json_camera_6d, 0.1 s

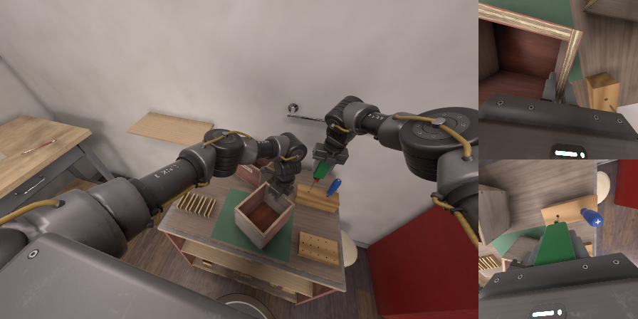R 337 43 724, 0 68 73, 96 21 -19, 42. L 168 165 761, 1 68 73, 73 -50 46, 11. Base. Camera 804, 0 -69 -73
{"right": {"position": [0.337, 0.043, 0.724], "rotation": [0.290, -0.700, 0.653, 0.957, 0.215, -0.194], "gripper": 0.042}, "left": {"position": [0.168, 0.165, 0.761], "rotation": [-0.680, -0.533, 0.504, 0.733, -0.502, 0.459], "gripper": 0.011}, "base": [0.000, 0.000, 0.000]}

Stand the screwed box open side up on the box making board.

{"right": {"position": [0.336, 0.052, 0.735], "rotation": [0.289, -0.701, 0.652, 0.957, 0.215, -0.194], "gripper": 0.032}, "left": {"position": [0.167, 0.170, 0.763], "rotation": [-0.686, -0.532, 0.496, 0.727, -0.481, 0.489], "gripper": 0.000}, "base": [0.000, 0.000, 0.000]}
